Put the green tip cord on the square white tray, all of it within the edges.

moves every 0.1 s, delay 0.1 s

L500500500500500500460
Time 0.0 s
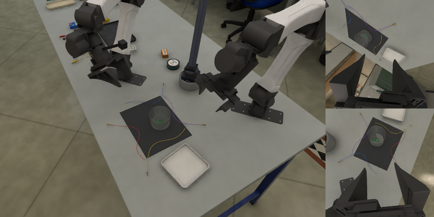C548 R465636405543581461459480411075 L534635375449586495565534433075

L498500500499504499460
L495499500498509497460
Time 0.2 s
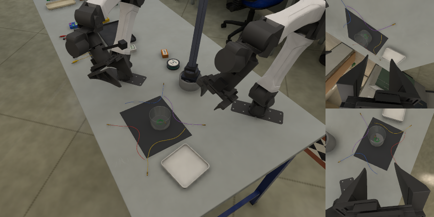C548 R465636405543581461458480411075 L534635375450586495564534431036

L490498499496517495478
L486498500494525493500
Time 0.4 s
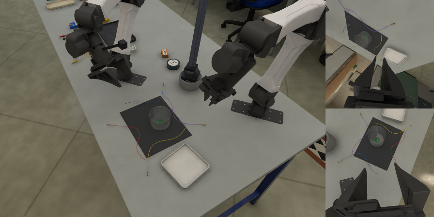C548 R465636405543581461459480411075 L533634375452588498558530424014

L482499501493530492500
L480501501494532492500
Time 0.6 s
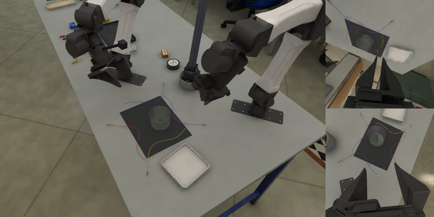C548 R465636405543581461459480411075 L529634375457590503543524413014

L478503501494533492500
L477505501494533492500
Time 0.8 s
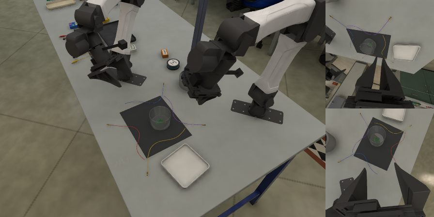C548 R465636405543581461458480411075 L525635375463592508524518404014

L476506503495533493500
L475507505496533494500
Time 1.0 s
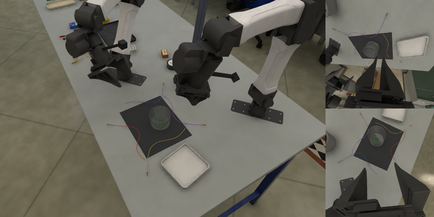C548 R465636405543581461459480411075 L520636376469594512502514401014

L474510506496533494500
L473513507497533494500
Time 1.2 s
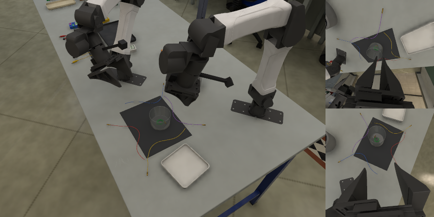C548 R465636405543581461459480411075 L513638378478596517475511404014

L472517509498533493500
L473521512499533493500
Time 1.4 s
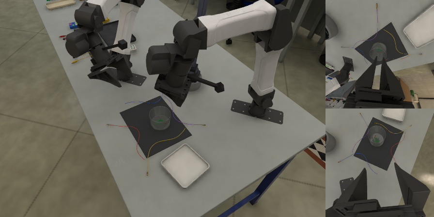C548 R465636405543581461459480411075 L508641380486597519455511412014

L475526514500531492500
L479531513501527491500
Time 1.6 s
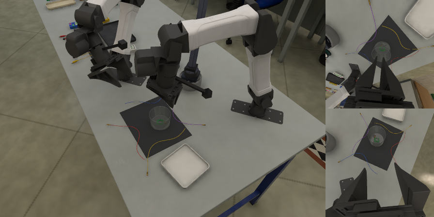C548 R465636405543581461459480411075 L504645382493597521441513420014

L485529510501520491500
L492524505501512492500
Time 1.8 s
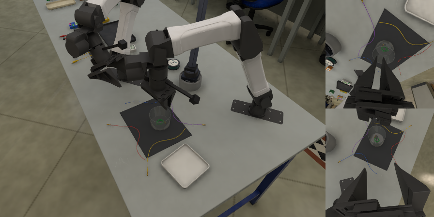C548 R465636405543581461459480411075 L501651384502597522431517429014

L496515502501505495500
hold
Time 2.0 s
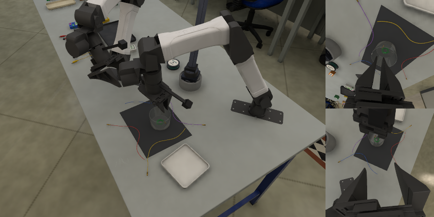C548 R465636405543581461458480411075 L500654384507597523429521432014

L500502500500501499500
hold
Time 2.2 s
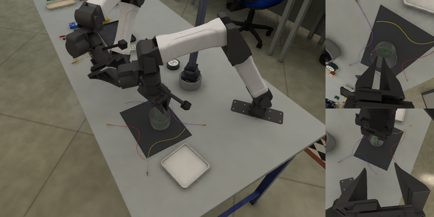C548 R465636405543581461459480411075 L500654384507597523429521433014

hold
L500505501
L500510501
L501519501
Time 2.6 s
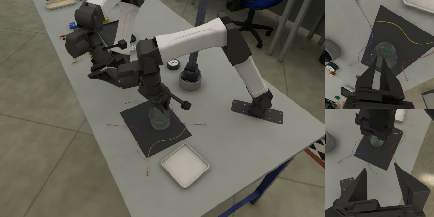C548 R465636405543581461459480411075 L500656384507597523429521433014

L501527502
L501531502500502499500
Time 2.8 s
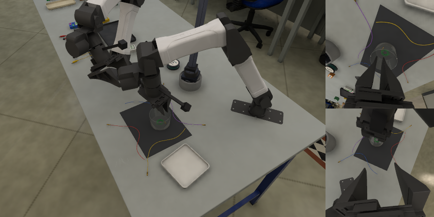C548 R465636405543581461458480411075 L500660385507597523429521433014

L500530501
L500525500
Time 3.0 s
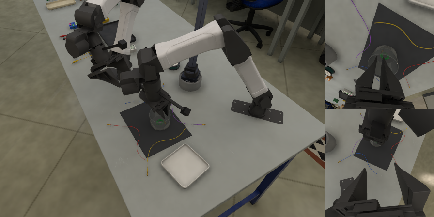C548 R465636405543581461459480411075 L500666385508597523428521433014

L501519500
L501514501
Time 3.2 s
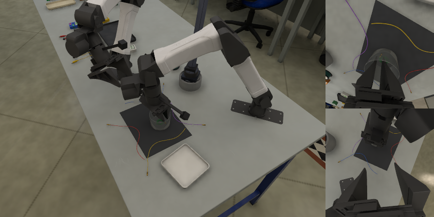C548 R465636405543581461459480411075 L500669385507597523429521433014

L501512501
L501509501
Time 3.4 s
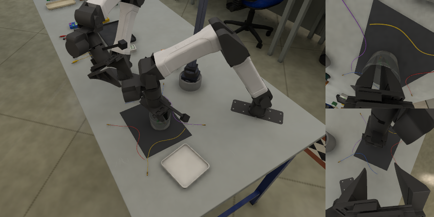C548 R465636405543581461458480411075 L500671385507597523429521433014

hold
L501507500500500499500
hold
L500508501500501499486
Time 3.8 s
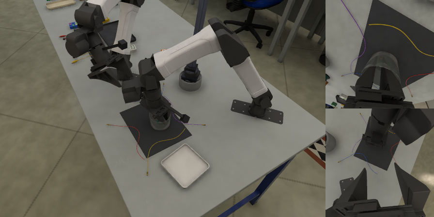C548 R465636405543581461459480411075 L501671385508597523429522433014

hold
hold
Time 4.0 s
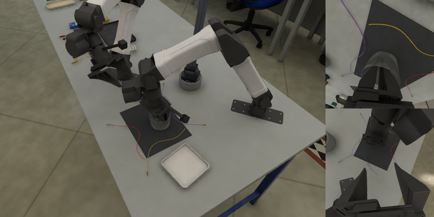C548 R465636405543581461459480411075 L500670385507597523428521434000

hold
L502510501
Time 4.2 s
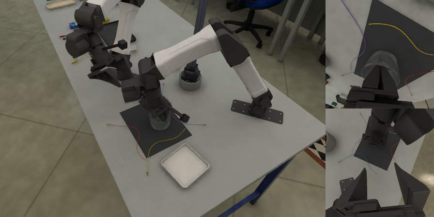C548 R465636405543581461459480411075 L500670385507597523428521433000

hold
hold
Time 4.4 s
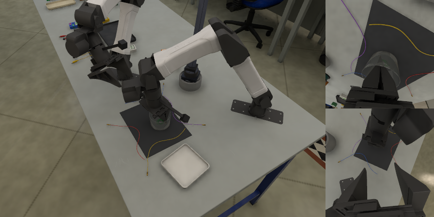C548 R465636405543581461459480411075 L500670385508597523428521433000

L500506500500501500510
L500502500499503501500
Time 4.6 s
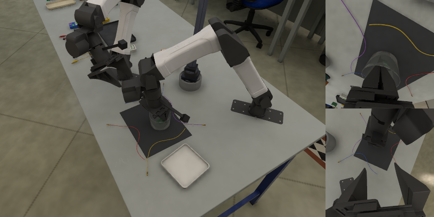C548 R465636405543581461459480411075 L501670385508597522428521434010

L500498502498504502500
L498494500498504503500
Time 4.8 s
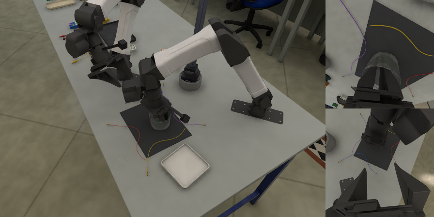C548 R465636405543581461458480411075 L502670385509597522427521435010

L495492499498503504500
hold
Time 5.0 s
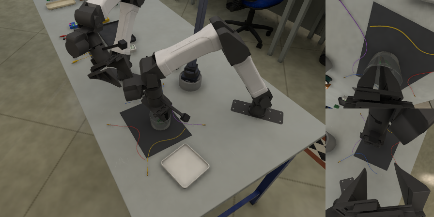C548 R465636405543581461459480411075 L501669385508598521425520436010

hold
hold
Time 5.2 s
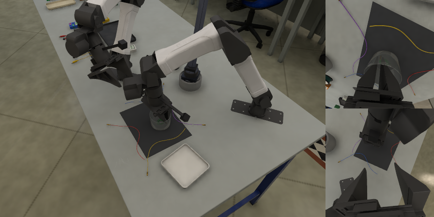C548 R465636405543581461459480411075 L501669385508598520425519436010

L497500500499498502500
L497503500498496501500
L498505500498494500500
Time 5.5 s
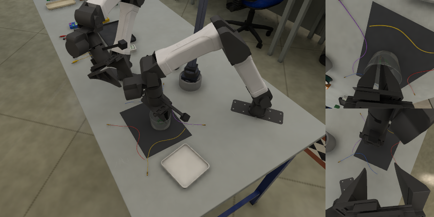C548 R465636405543581461459480411075 L501670385507598520426519435010

L499506500498494500500
L501509501
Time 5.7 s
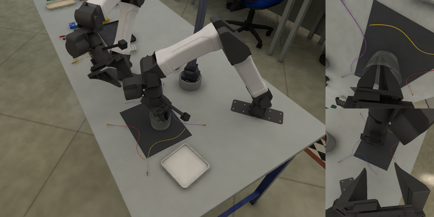C548 R465636405543581461459480411075 L500670385506598519429518432010

L503511500
hold
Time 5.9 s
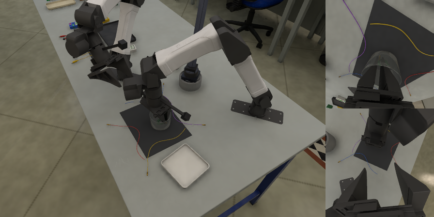C548 R465636405543581461459480411075 L500671385505598519430517430010

hold
L503509501500500499490
hold
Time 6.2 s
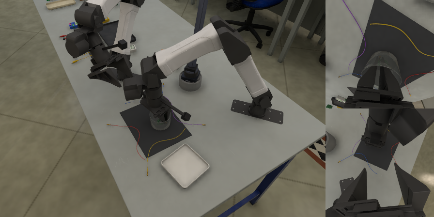C548 R465636405543581461459480411075 L500671385504598519430517430008

L505508501
hold
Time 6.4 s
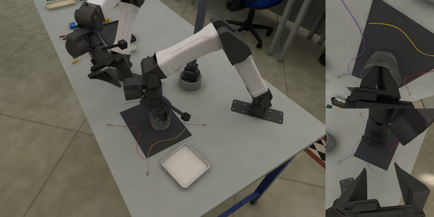C548 R465636405543581461458480411075 L500671385504598519430516430003

hold
hold
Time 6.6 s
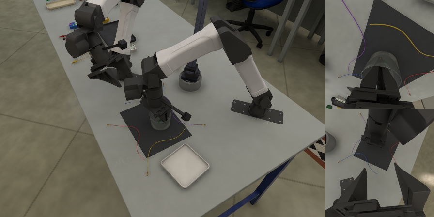C548 R465636405543581461459480411075 L500671385504598519430516430003

L503503501
L503496501
L503483501
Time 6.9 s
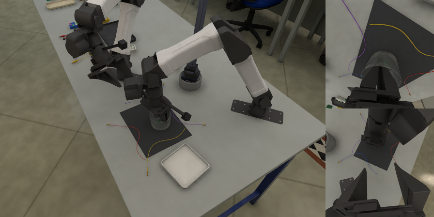C548 R465636405543581461459480411075 L501670385505598519430517430003

L501468501
L499453500499501503500
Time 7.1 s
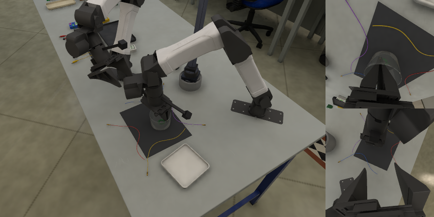C548 R465636405543581461459480411075 L502666385507598519431518431003

L498443500499502506500
L499439501497504510500
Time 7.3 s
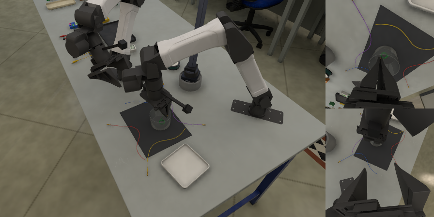C548 R465636405543581461459480411075 L501653385502598518429514431003

L499439502496506514500
L500439502495507518500
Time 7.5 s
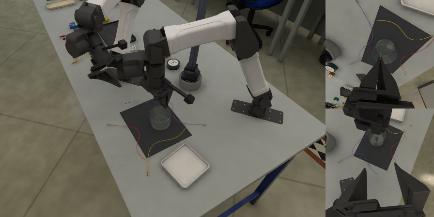C548 R465636405543581461459480411075 L501644385495599516426507433003

L500438501494507521500
L501438500492507521500
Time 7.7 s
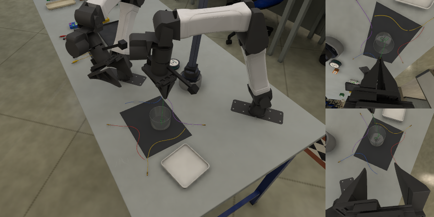C548 R465636405543581461459480411075 L500632385482597513423494437003

L501439499491507522500
L500439498491507520500
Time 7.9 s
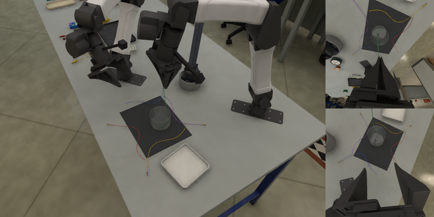C548 R465636405543581461459480411075 L500621385468594509422480441003

L501440497491506518500
L501448493491504516500
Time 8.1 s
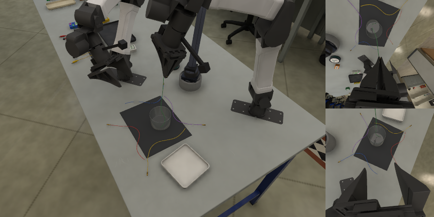C548 R465636405543581461458480411075 L500609385457590506423467446003

L506459487492502512500
L509472481492501507500
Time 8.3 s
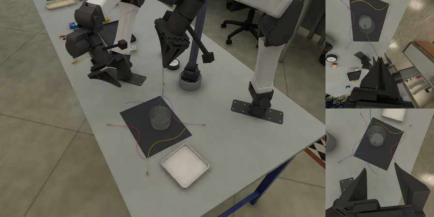C548 R465636405543581461458480411075 L500601382449586502425457449003

L511482474492499504500
L513491467493495502500
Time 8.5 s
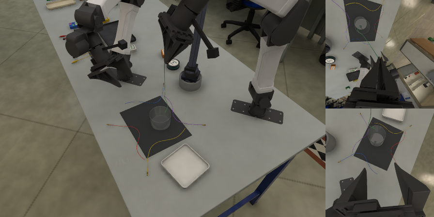C548 R465636405543581461459480411075 L502598378447585498427453451003

L515496461493493501500
L517498454493491500500
